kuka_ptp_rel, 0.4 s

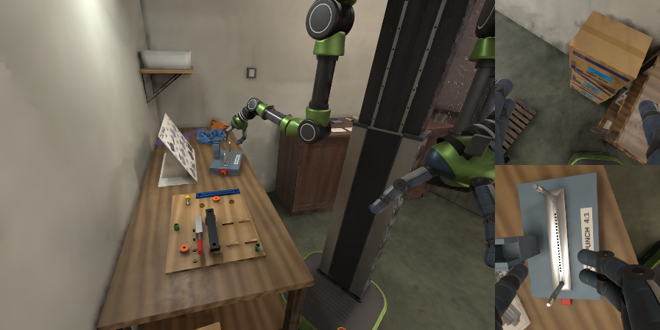R joints 92 -7 109 29 -60 126, 107 -664 161, -5 -25 -97, -68 72 -15, 53, tips 0 -62 146, 12 9 146, -12 8 146. L joints 18 -2 138 51 -104 85, 502 240 382, 64 0 -77, 0 -100 0, 126, tips 0 75 145, 12 -74 147, -12 -74 147. Torso joints 769. Base. Camera 889 239 618, -62 -64 -45, -73 69 2

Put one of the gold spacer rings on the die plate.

R: GRIP(126.1)
R: SET_thumb({thumb_x 0.0, thumb_y -10.0, thumb_z -1.1})
R: SET_index({index_x 0.0, index_y 47.5, index_z -3.4})
R: SET_middle({middle_x 0.0, middle_y 49.0, middle_z -3.5})
